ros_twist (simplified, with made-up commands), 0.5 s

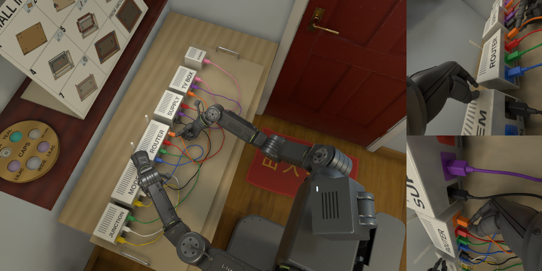R 633 -242 52, 60 80 -4, 8 -11 -99, 0, tips 12 33 104, 14 47 106, 6 37 54, -8 35 48, -18 34 43. L 707 -54 106, 37 -3 -93, -58 77 -26, 0, tips 8 -32 102, 13 -50 105, 5 -37 62, -8 -33 56, -18 -33 50. Base. Camera 318 285 1397, 14 -39 -91, -91 -40 3

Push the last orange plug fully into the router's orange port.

right_twist: {linear: {x: -0.003, y: 0.001, z: -0.001}, angular: {x: 0.00, y: 0.00, z: 0.00}}
right_gripper: {position: 0.000}
right_thumb: {thumb_x: 0.000, thumb_y: 0.000, thumb_z: 0.000}
right_index: {index_x: 0.000, index_y: 0.000, index_z: 0.000}
right_middle: {middle_x: 0.000, middle_y: 0.002, middle_z: -0.001}
right_ring: {ring_x: -0.002, ring_y: 0.001, ring_z: -0.001}
right_little: {little_x: 0.000, little_y: 0.000, little_z: 0.000}
left_twist: {linear: {x: 0.001, y: 0.001, z: 0.001}, angular: {x: 0.00, y: 0.00, z: 0.00}}
left_gripper: {position: 0.023}
left_thumb: {thumb_x: 0.006, thumb_y: 0.000, thumb_z: 0.000}
left_index: {index_x: 0.000, index_y: 0.000, index_z: 0.000}
left_middle: {middle_x: 0.000, middle_y: 0.000, middle_z: 0.000}
left_ring: {ring_x: 0.000, ring_y: 0.000, ring_z: 0.000}
left_little: {little_x: 0.000, little_y: 0.000, little_z: 0.000}
cmd_vel: {linear: {x: 0.000, y: 0.000}, angular: {z: 0.000}}
